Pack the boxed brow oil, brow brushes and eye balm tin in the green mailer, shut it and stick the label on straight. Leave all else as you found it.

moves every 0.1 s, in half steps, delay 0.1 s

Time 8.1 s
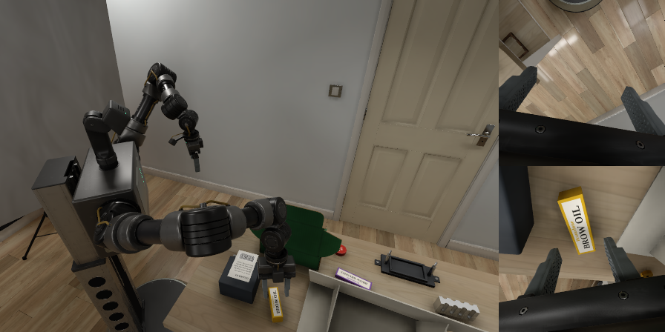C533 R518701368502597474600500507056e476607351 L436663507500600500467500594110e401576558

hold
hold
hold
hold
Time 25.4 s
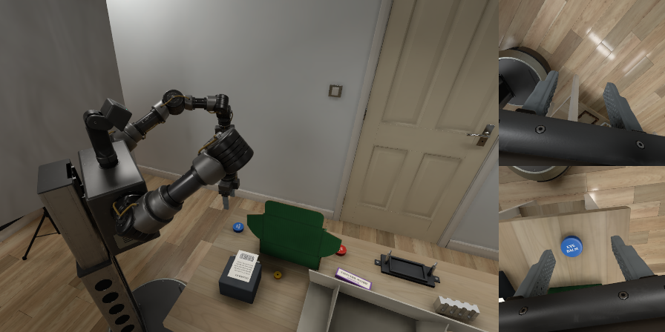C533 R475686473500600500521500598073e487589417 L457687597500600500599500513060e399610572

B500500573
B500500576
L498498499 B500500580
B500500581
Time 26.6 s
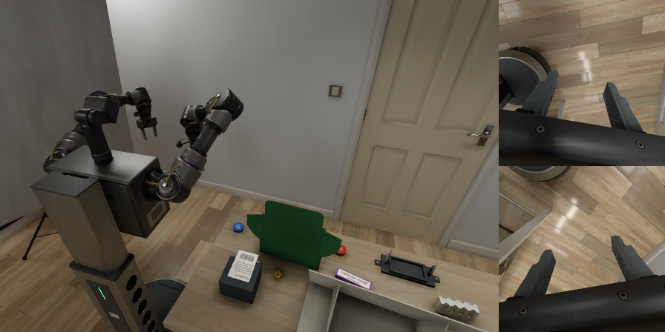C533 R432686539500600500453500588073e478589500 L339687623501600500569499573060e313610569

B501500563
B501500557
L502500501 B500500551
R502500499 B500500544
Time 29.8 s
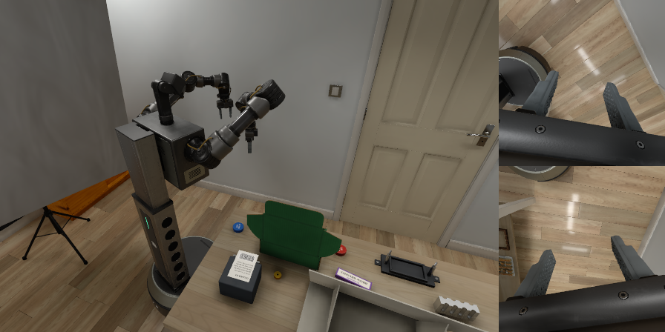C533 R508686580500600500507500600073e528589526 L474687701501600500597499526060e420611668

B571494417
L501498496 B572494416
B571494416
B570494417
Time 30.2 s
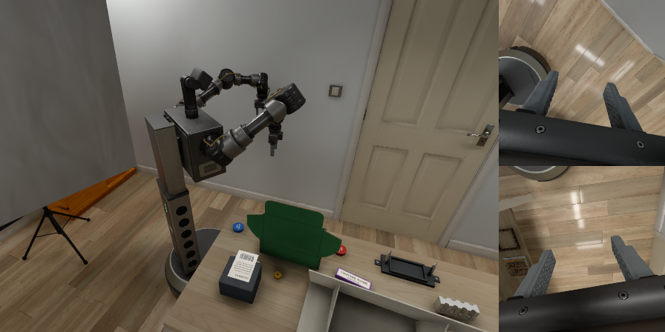C533 R541686569499600500533500594073e546589512 L539687694500600500600500500060e479611676

B571493416
B570494418
B568494422
B567494423
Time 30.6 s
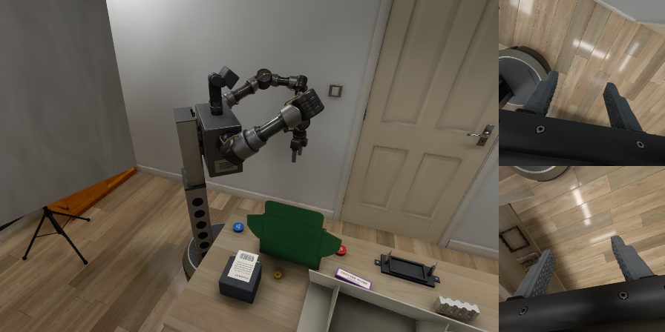C533 R570686549499600500556500583073e559589493 L600687671500600500597500475060e537611669

B566494424
B563495429
B561495431
B559495434
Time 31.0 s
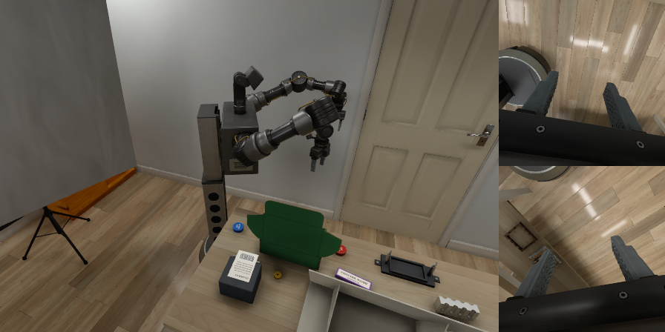C533 R590686525499600500574500567073e567589473 L649687636500600500588500452060e587611649

B557496437
L498498499 B553497443
R498498501 B551497444
B547497448
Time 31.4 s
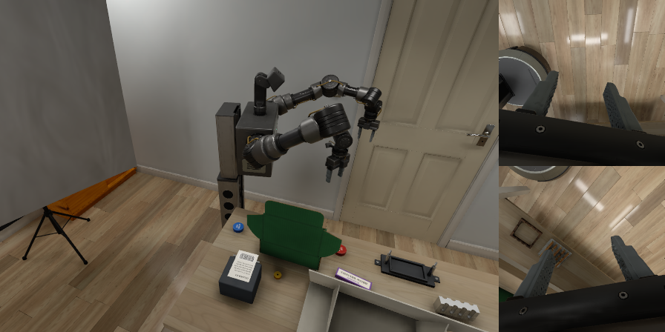C533 R603686501500600500586500551073e569589455 L683687598500600500576500435060e625611624

B544498453
B540498458
B537498460
B533499465
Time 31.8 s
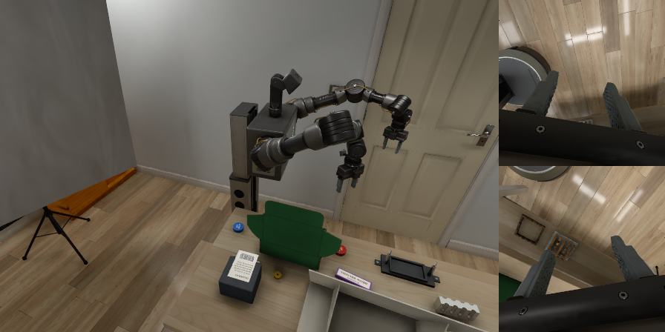C533 R609686482500600501593500537073e569589441 L703687565500600500565500424060e650611599

L498498501 B529499472
L499498504500500500500 B525499475
L499498504 B521500480
R499500502 B517500485
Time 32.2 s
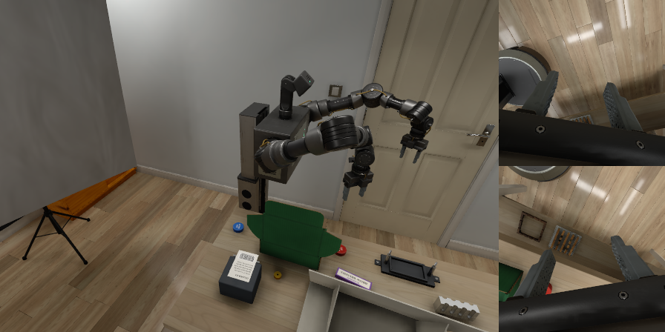C533 R612686470500600501596500528073e568589433 L713687544500600500558500419060e663611583

L499500504 B512500488
R499498504 B507500491
L497498503 B503500495
B501500494
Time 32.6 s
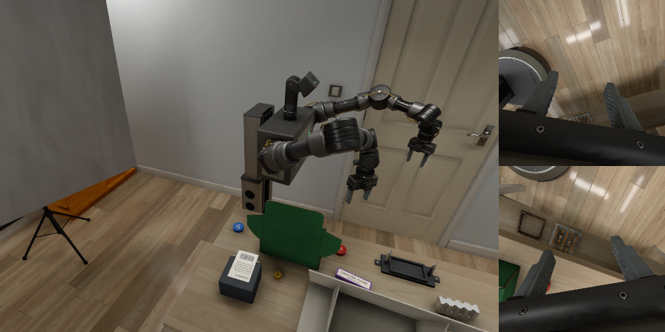C533 R614686466500600501597500526073e569589431 L716687539500600500557500417060e667611579

B500500488
B500500479
L499500496 B500500470
B500500463
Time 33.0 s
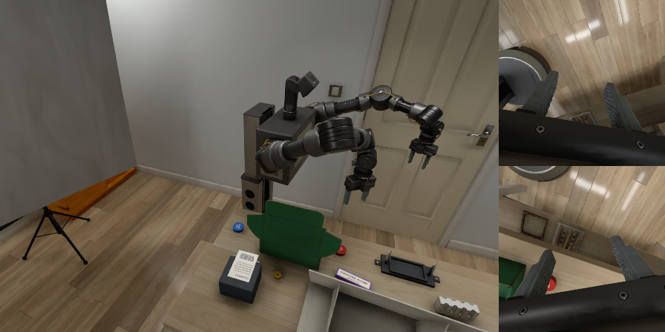C533 R610686464500600500598500522073e565589430 L715687532500600500553500415060e668611575

B499500456
R498500499 L499498498 B499500449
B500500443
B500500437
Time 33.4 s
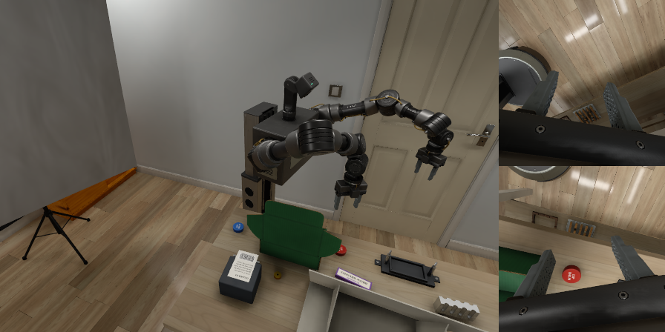C533 R594686453500600500600500506073e543589427 L708687503500600500539500408060e669611552

R499500498 B500500433
B500500428
B499500424
L498498499 B499500421
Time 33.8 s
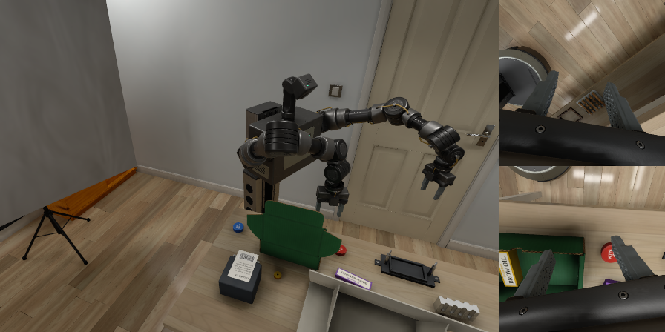C533 R574686444500600501599500487073e523589427 L696687472500600500521500402060e667611531

R496500501 B499500419
R498500499 L498500499 B500500418
B500500417
B500500419
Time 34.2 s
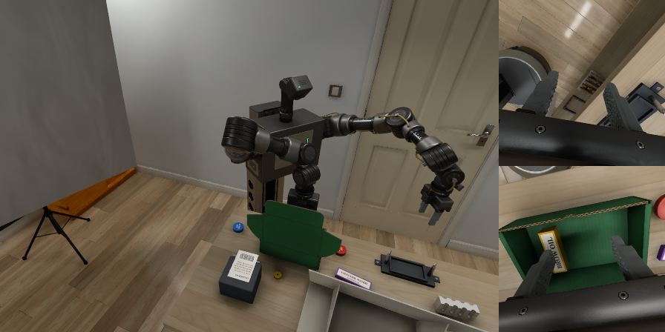C533 R545686439500600501593500463073e491589435 L670687435500600500496500400060e656611500

B499500422
B499500423
B499500427
B500500429
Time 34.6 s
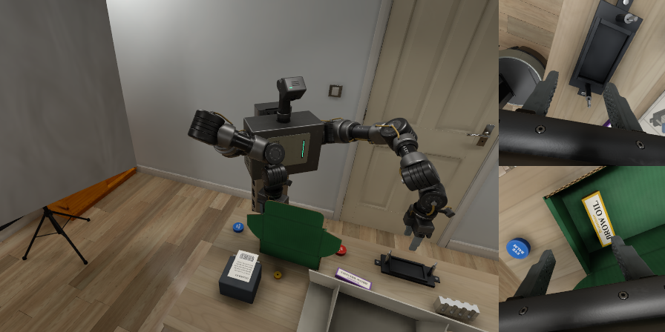C533 R517686440500600500582500442073e464589449 L638687407500600500473500404060e640611473

B500500435
L502500501 B500500442
B499500448
B499499455
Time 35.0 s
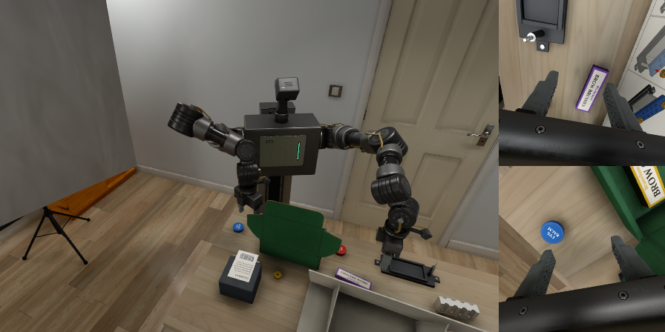C533 R493686447501600500568500426073e441589470 L604687389500600500453500412060e617611451

B500499462
R502500501 L502500501 B500499470
R502500499 B500499478
L504500501 B499499486
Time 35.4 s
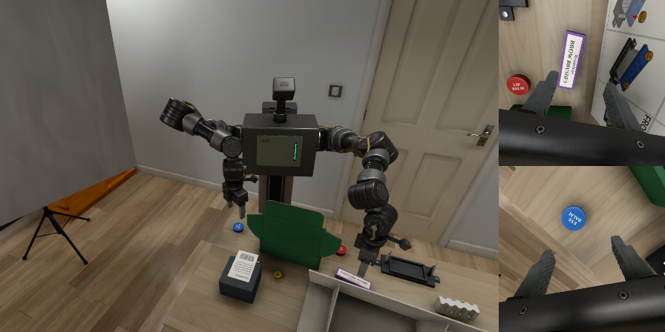C533 R483686451501600500561500421073e434589478 L589687384500600500445500416060e608611445

R504498499 L506498502
hold
R502500501 L502500501
hold
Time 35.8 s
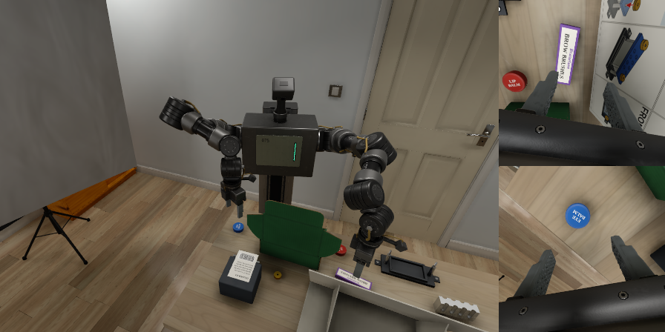C533 R482686453500600500559500420073e432589481 L587687384500600500444500417060e606611444

hold
hold
hold
hold
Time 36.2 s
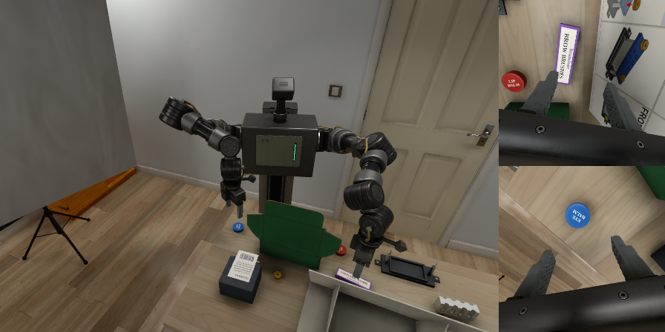C533 R482686452500600500559500420073e432589481 L587687384500600500444500417060e606611444

hold
hold
B499500501
B494500506
B486500513
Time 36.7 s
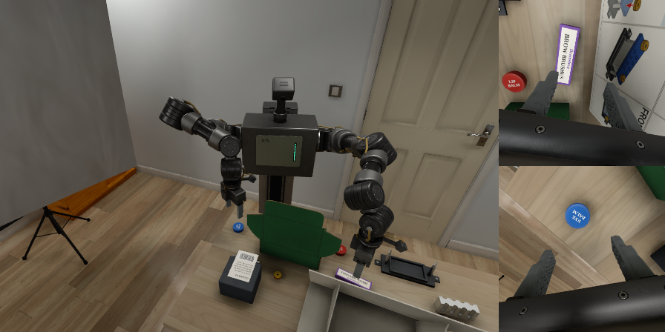C533 R483686452500600500560500420073e433589480 L588687384500600500444500417060e608611445

B484500513
hold
hold
hold
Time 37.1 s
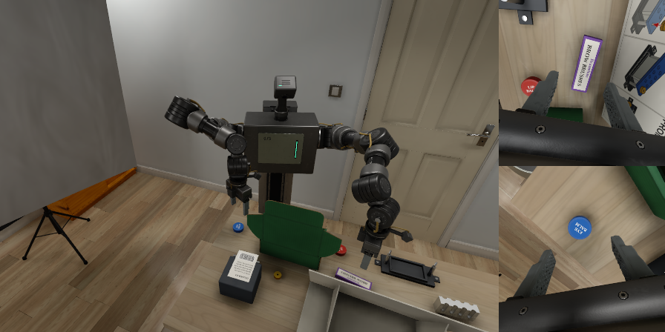C533 R487685457500600500562500422073e435589483 L594686392499600499447499416060e610611451

hold
hold
hold
hold
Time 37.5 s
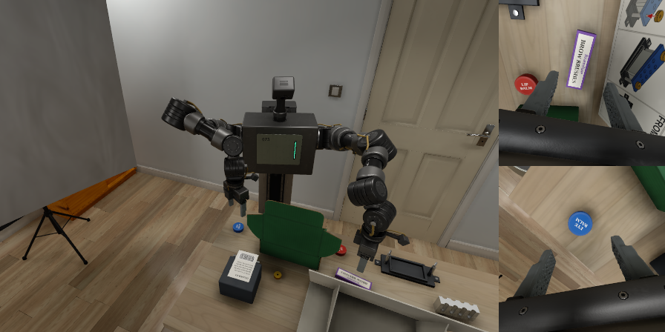C533 R486686455500600501562500422073e435589482 L593687390500600500446500416060e610611451

hold
hold
hold
R501506502 L501502502501500502500
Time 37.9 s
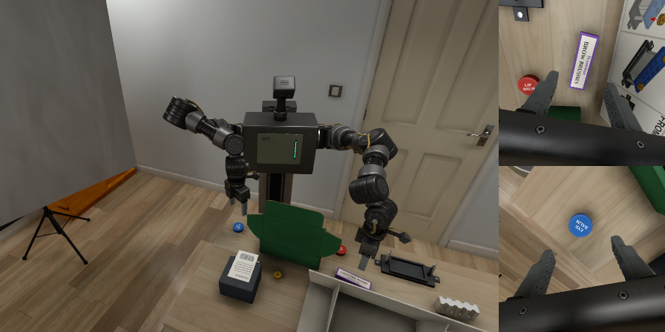C533 R486686455500600500562500422073e435590482 L593687390500600500447500415060e611611451

R497544503 L492516506510500517500
R493586504 L482536505519502530500
R492604500500502500500 L481560501521502531500
R497592497 L486576498514502523500
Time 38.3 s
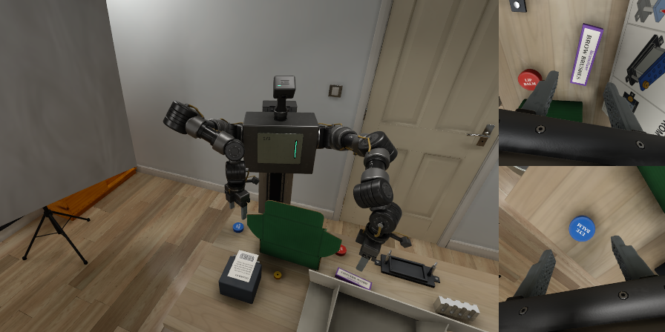C533 R485698456500600500562500422073e435599475 L591692392486599509446500416060e610618448

R500556500e509532475 L493578502509500513500
Re508508492 L501570504
L501542504
hold
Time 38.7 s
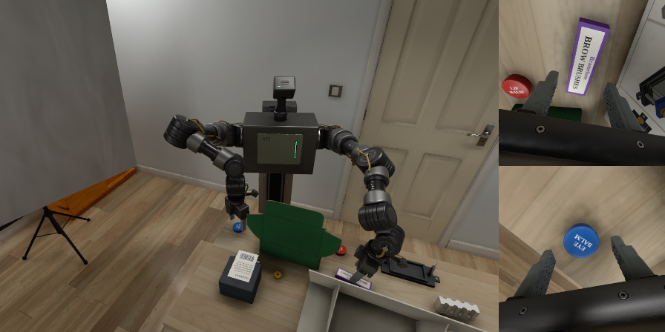C533 R485708456500600500561500421073e436603472 L590706391479597515446501416060e610627446

hold
L500500500
hold
R502508501 L502514501499500502500
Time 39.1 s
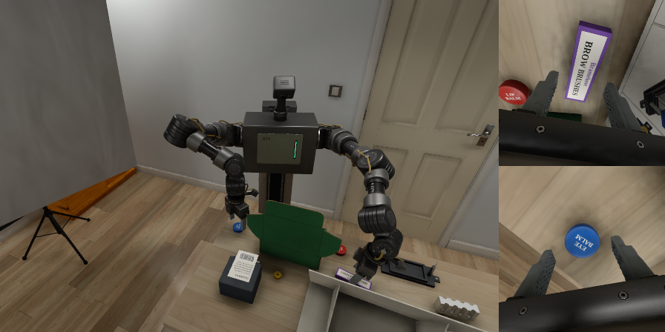C533 R485708456500600500561500421073e436603472 L590708392479597514446500416060e611628446

R502526501499498502500 L500540500
R500536500 L500546500500500500472
R501534498 L501528498
R498522499
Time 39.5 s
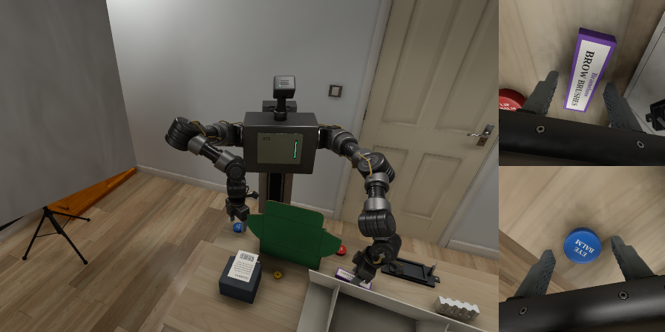C533 R485713456499600500562500422073e438607469 L590715392478597514446500416056e612633445

R499510504
R499502502
hold
R501500498500500500472
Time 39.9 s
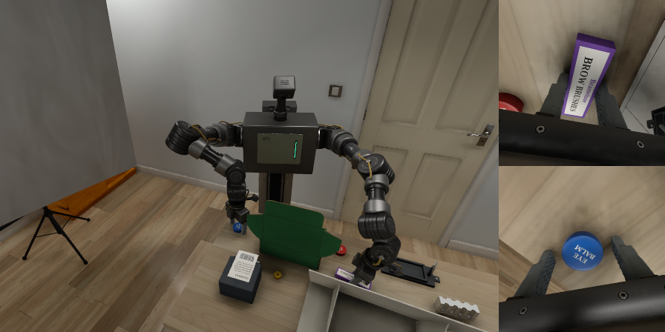C533 R485715456499600500562500422073e438608469 L590715392478597514446500416035e612633445

hold
hold
hold
hold
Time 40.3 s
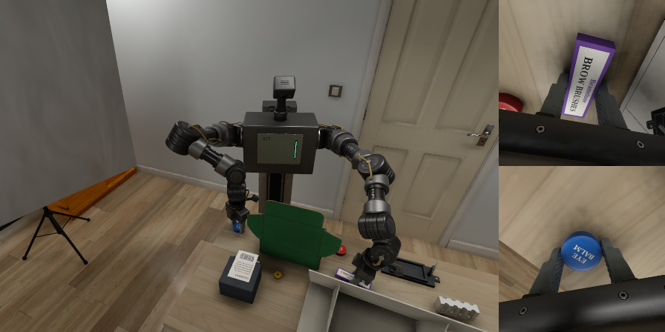C533 R485715456499600500562500422048e438608469 L590715392478597514446500416035e612633445

hold
R500500500500500500497
R499500502500500500497
R499500502500500500497
R500500500500500500497
R500500500500500500497
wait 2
R500464500 L500464500
R500430500 L500428500
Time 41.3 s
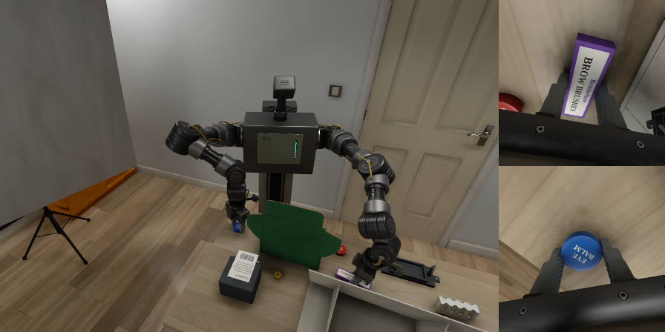C533 R485715456499600500562501422048e437607470 L590714392478597514446500416035e612632445

R499412502 L499406504
R505414504500504500500e496440538 L503408511500496500500
R522422496500516500500e515446529 L518416524500482500500
R545436488500530500500e533458515 L536428541500466500500e609436543
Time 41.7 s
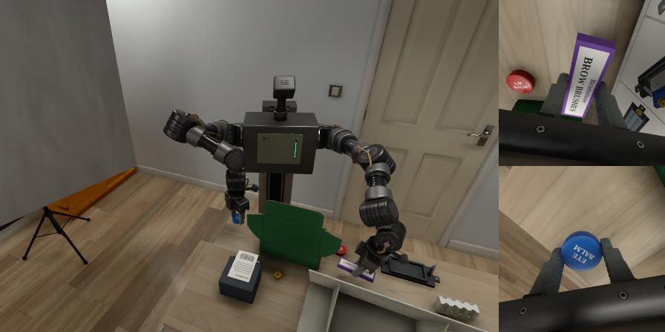C533 R486697456500600500560500420048e437595477 L590696393478597513448500415035e615619448

R565458483500542500500e551478497 L553444556499454502500e646442559
R576474482500550500500e560490486 L556454567499448502500e647462570
R576484482500552500500e564498480 L548460575501446502500e631476574
R567488483501550498500e559500481 L532462577502444501500e612480575
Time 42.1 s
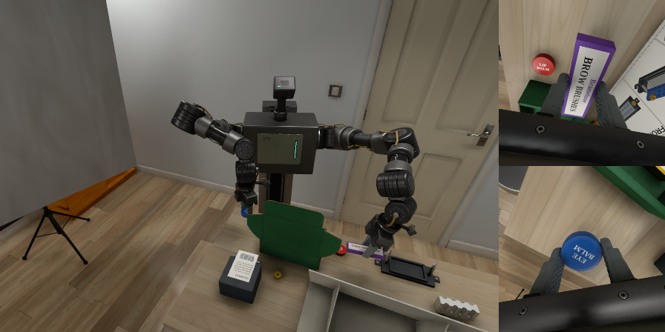C533 R497689453500600500537500407048e445592476 L599686403475597505475499403035e638612458

R542492489501532498500 L505464580502444501500e590488566
L478470579502444501500e563494551
R500500500498502499500 L446480566502446501500
L423490547502446501500
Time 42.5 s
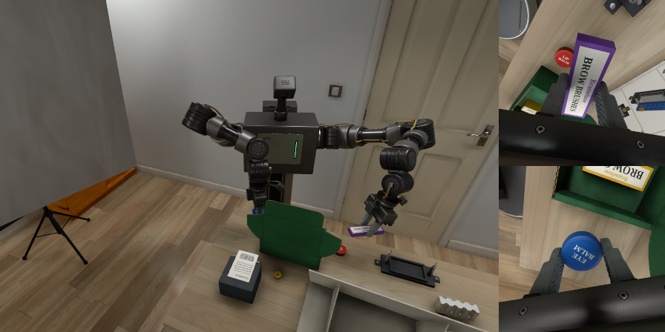C533 R507688450500600500514500401048e454592473 L601678420474596494519499402035e658609472

L408508526502444501500
L406522511502444501500
L406532501502444501500
L407534497500444500500e418496450
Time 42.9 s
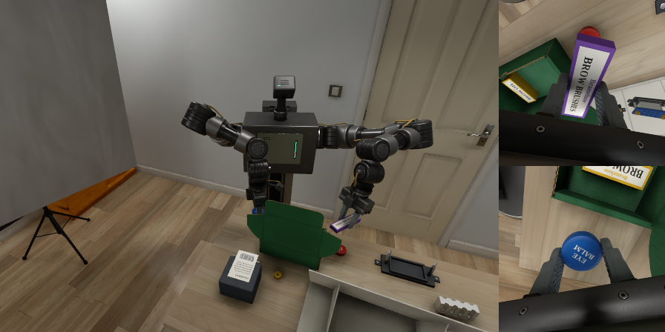C533 R506688450500600499514499401048e454592473 L582680426479597485556499417035e648609465

L408538495500444500500e408498452
L408540493499444502500e399506451
L411540490499444502500e396512455
L417538492499448502500e394512462
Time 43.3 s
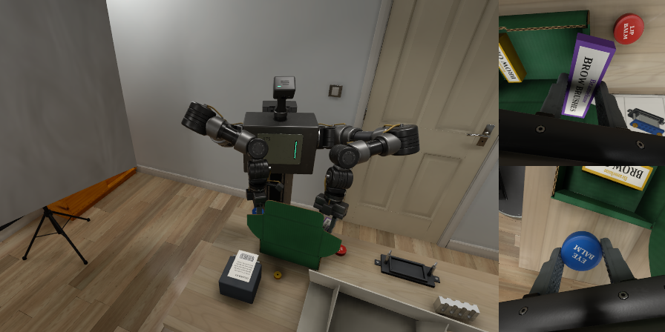C533 R506688450500600499514499401048e454592473 L566687425486597479581499441035e633609457

L447524496500466500500
L480508499
hold
hold
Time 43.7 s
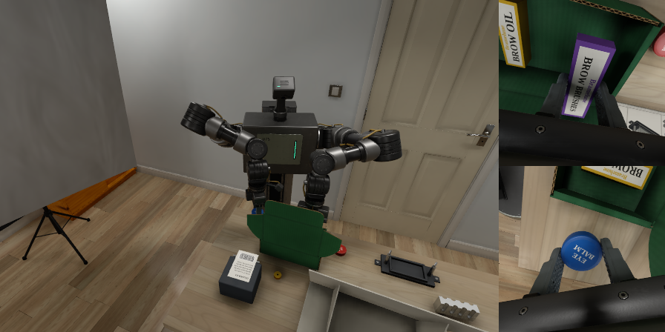C533 R506688450500600499514499401048e453592473 L554693424491597476593499463035e618610452

hold
hold
hold
R498500499
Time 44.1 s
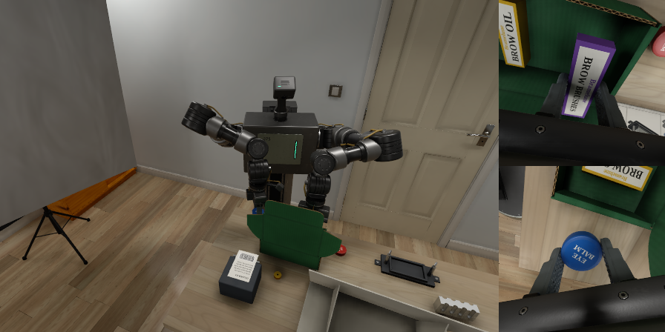C533 R506688450500600499514499401048e453592473 L554692424491597476593500463035e618610452

R498500499 L499498502
hold
L498500499
hold
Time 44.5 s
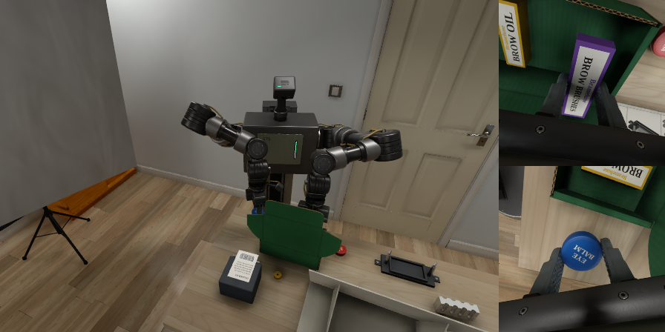C533 R506688450500600499514499401048e453592473 L554692424491597476593500463035e618610452

L500500500
L502518501
L502548501
L502572501
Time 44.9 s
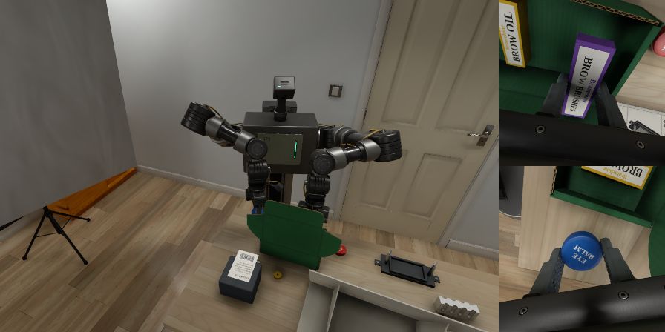C533 R506688450500600499514499401048e453592473 L554695424491597476593500463035e618613451

L502580501499500502500
L502572501
L501558502
L501538502500500500513e500520494
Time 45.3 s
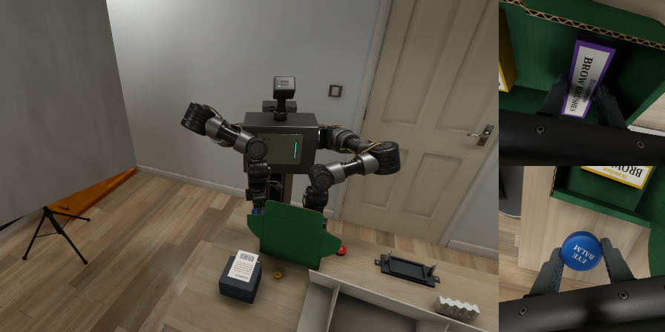C533 R506688450500600499514499401048e453592473 L554710423490597476593500463035e618624448

L499518502
hold
hold
hold
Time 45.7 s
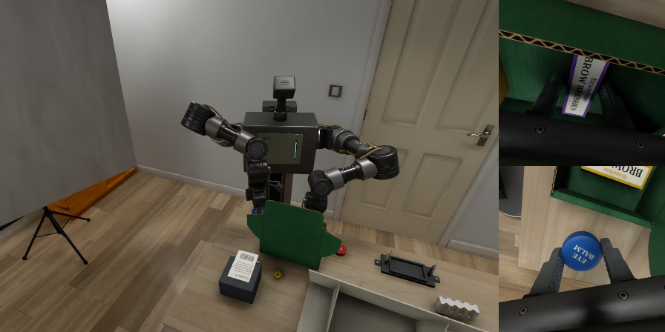C533 R506688450500600499514499401048e453592473 L554714424490597476593500463048e617625447

hold
hold
hold
L502498501
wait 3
L500462500
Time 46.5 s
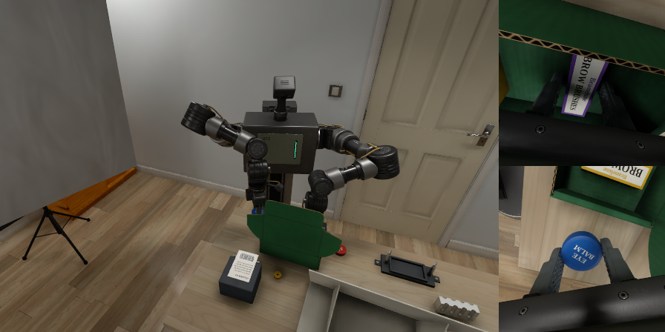C533 R506688450500600499514499401048e453592473 L555714424490597476593500463048e617625447

L500424500500502500500
L499404502500506500500
L501408504501514498487
L503424505501530498500e518448524
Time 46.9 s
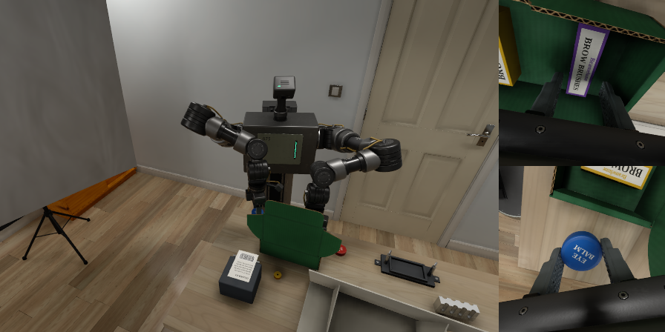C533 R506688450500600499514499401048e453592473 L555699424489597476592500460048e620614451

L505442505501546498500
L506460508503554497500
L506468508503558497500
L506472510503558497500
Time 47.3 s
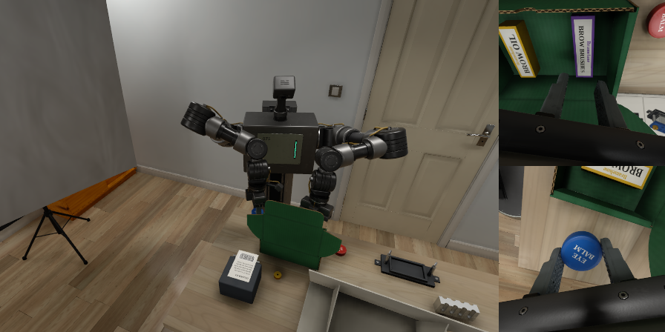C533 R506688450500600499514499401048e453592473 L556688425485597480577499437035e624609454

L506474510501560498500
L506476510501558498500e511482513
L506474508503558497500
L508474508503558497500
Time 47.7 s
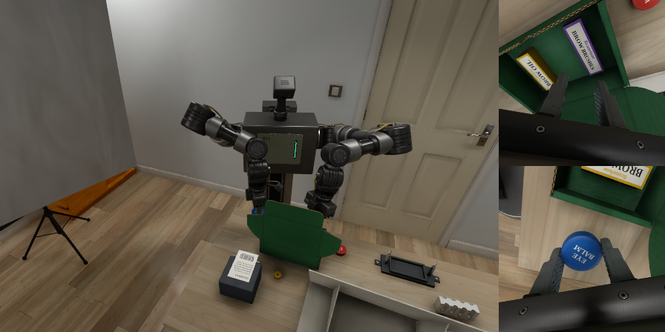C533 R506688450500600499514499401048e453592473 L557683427480597489544499410035e627606457

L508474508501560496500
L510474509501560496500
L510474509501558496500
L509474507501558498500e486470513
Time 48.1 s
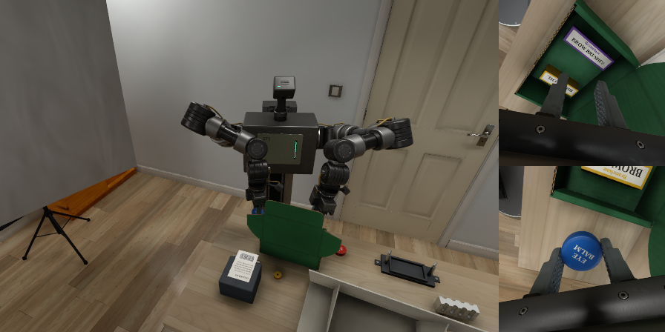C533 R506688450500600499514499401048e453592473 L559677429481598500498500400035e627601459

L509474507499560498500
L510474507499560496500
L513474506499558496500
L512474501499558498500
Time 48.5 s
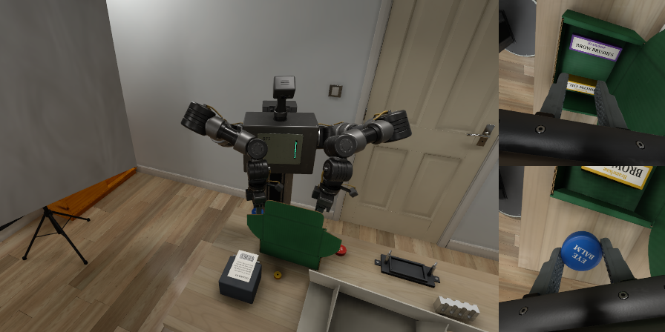C533 R506688450500600499514499401048e453592473 L561671430484598507457500410035e623594462

L512476501499558498500
L513474499497560497500
L513474497497560497500
L514476495497560497500
